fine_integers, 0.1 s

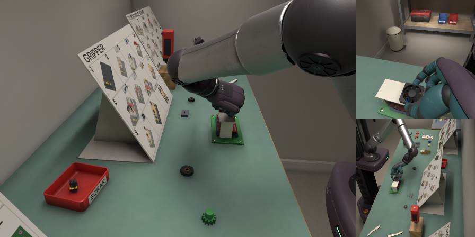R 407 -225 929, 11 -61 -78, -99 -16 -1, 21, tips 14 22 124, 16 71 125, 7 45 63, -10 43 56, -22 41 51. Base. Camera 350 495 1259, 24 -85 -46, -96 -27 1
40663,-22538,92904,19945,-17068,7104,2122,1414,2169,12422,1569,7121,12509,663,4461,6319,-1029,4297,5572,-2189,4150,5099,0,0,0

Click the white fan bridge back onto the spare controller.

40645,-22519,92812,19997,-17123,7055,585,1650,3739,12116,1659,5568,12176,664,4469,6321,-1065,4245,5623,-2115,4072,5163,0,-6,-1
